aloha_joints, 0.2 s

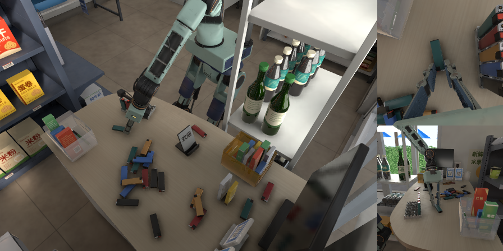R joints -41 52 -29 92 -2 34 78, 608 96 24, 25 -34 -91, -80 -60 0, 22. Torso joints 383. Base. Camera 874 769 866, -43 -47 -77, -74 67 0
[-0.715, 0.909, -0.513, 1.605, -0.043, 0.586, 1.362, 0.16, 0.383, 0.000, 0.000, 0.000]

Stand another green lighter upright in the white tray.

[-0.716, 0.899, -0.515, 1.606, -0.045, 0.594, 1.360, 0.10, 0.383, 0.000, 0.000, 0.000]
